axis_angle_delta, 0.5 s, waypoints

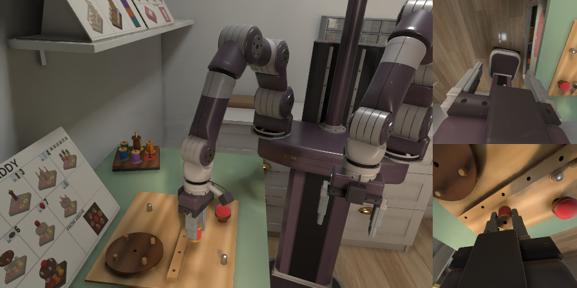R 436 -286 844, 1 0 -100, -99 10 -1, 31. L 410 56 955, 0 0 -100, 0 -100 0, 94. Base. Camera 1037 -24 1377, -86 -31 -41, -36 93 4

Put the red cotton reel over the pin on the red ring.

right position: -14.5 -13.6 3.4; rotation: -0.06 0.27 0.96 2.6; gripper: 0.0
left position: 0.0 0.0 0.0; rotation: -0.10 -0.99 0.00 0.1
base: 0.0 0.0 0.0
